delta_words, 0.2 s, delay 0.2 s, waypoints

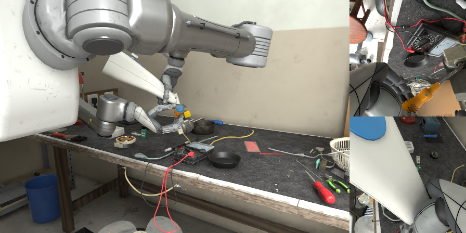R -40 167 978, -6 89 -46, -31 42 85, 3, tips 18 43 130, 25 65 133, 6 59 130, -11 66 129. L 9 187 894, 89 -34 30, -42 -86 29, 22, tips 15 -29 134, 24 -66 135, 7 -68 134, -11 -68 130. Camera 389, 0 22 98, 100 1 0

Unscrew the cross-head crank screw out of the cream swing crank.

R left 1 up 3 tipaway 1 cw 1 tipright 1 close 3t492524490i499491498m500498499r500492497 L right 5 up 2 away 1 tipnear 1 ccw 3 close 14t498461483i499519493m499511497r500504499
